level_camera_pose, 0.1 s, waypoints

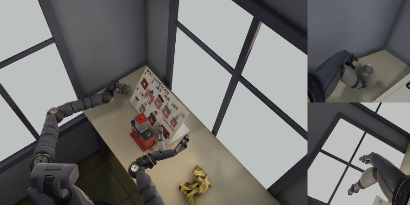R 85 1133 567, 31 -23 92, 95 0 -32, 96, tips 15 -12 123, 21 106 124, 4 106 125, -13 107 122, -28 104 102. L -227 1614 1153, 54 76 36, 45 10 -89, 50, tips 15 -2 124, 15 -91 125, 6 -44 74, -10 -40 66, -21 -39 60. Base. Camera 1686, 0 84 54, 100 0 0
R521783392531477592595500468096t500500500i500500500m500500500r500500500l500500500 L443903538554576536545510411050t500500500i500500500m500500500r500500500l500500500 B500500500

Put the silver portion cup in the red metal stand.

R521783392531477592595501469096 L447909540555575536545510411050l501500499
